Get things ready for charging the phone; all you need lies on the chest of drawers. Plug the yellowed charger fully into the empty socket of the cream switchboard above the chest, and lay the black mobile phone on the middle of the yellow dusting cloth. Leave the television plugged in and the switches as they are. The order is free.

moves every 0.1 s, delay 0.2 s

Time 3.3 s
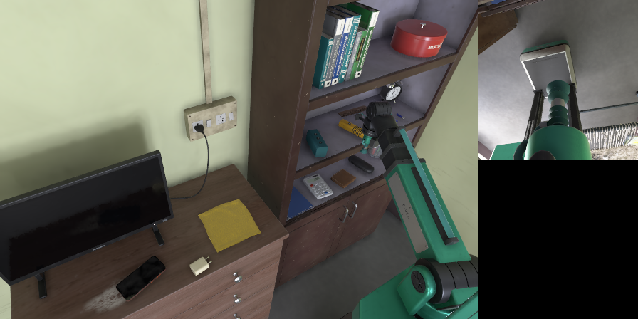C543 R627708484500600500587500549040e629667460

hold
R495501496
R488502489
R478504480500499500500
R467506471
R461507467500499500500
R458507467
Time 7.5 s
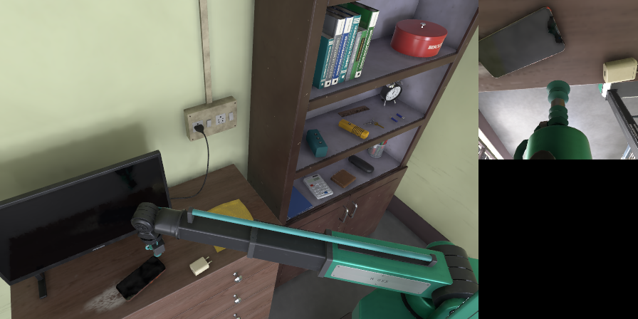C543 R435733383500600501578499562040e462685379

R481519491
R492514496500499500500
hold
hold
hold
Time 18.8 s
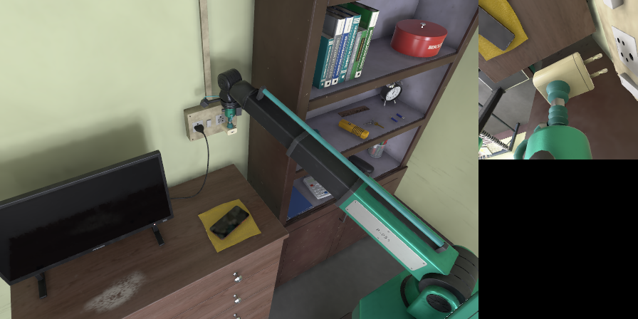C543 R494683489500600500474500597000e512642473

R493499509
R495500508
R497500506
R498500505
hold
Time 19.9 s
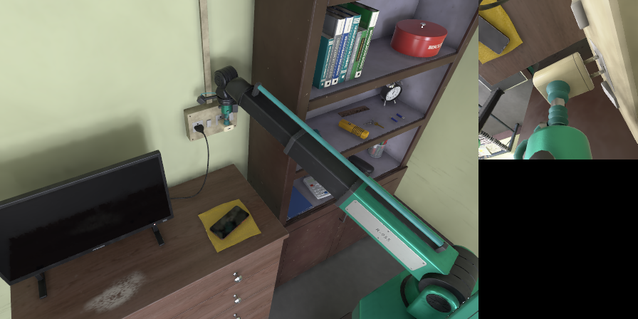C543 R491683494500600500475500597000e508642478

R497501505
R496502507
R495504508
R494505510
R495506509
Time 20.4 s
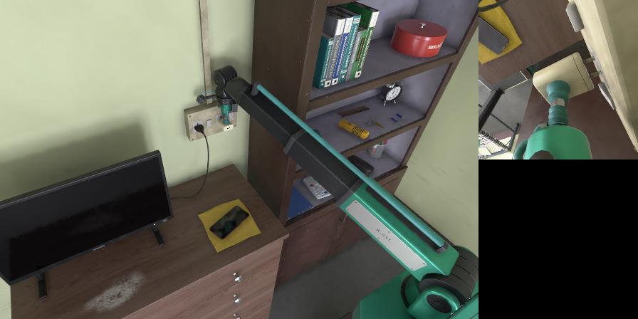C543 R490683495500600500475500597000e507642479

R495507509
R494508511
R493509512
R492509513
R492509514
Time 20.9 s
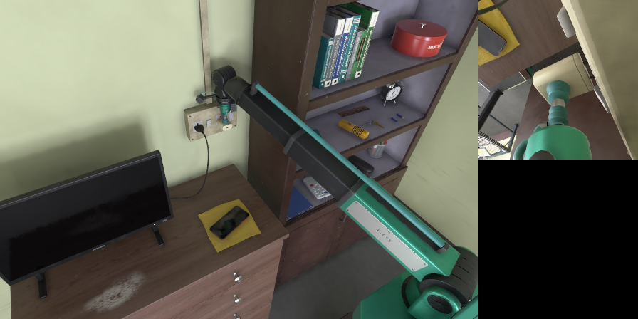C543 R489683497499600500474499597000e506643481

R493508513
R493508511
hold
R494508510
hold
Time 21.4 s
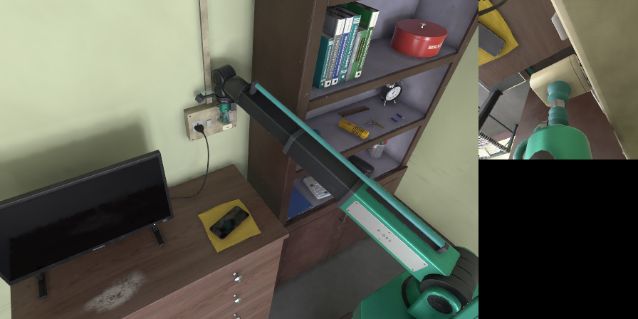C543 R489683498499600501475499597000e506643482

hold
R496505507
R498503504499501499530
R499501501
R500500500
R501500500
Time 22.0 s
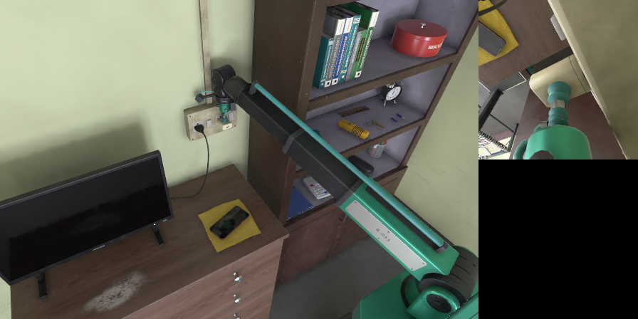C543 R489683498500600500475500597000e506642481

hold
hold
hold
R499500499
R500500500
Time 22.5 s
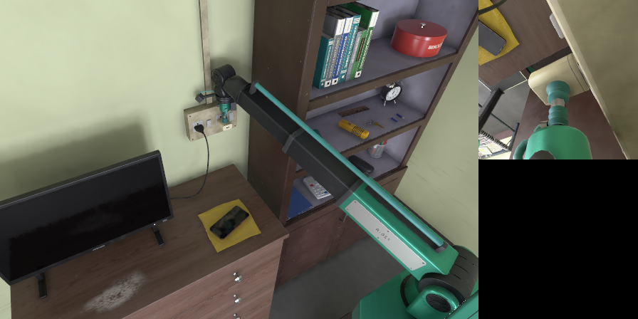C543 R489683498500600500475500597040e506642481

hold
hold
R500500500
R500499499501500501500
R501494496505500503500
R504487493511500506500
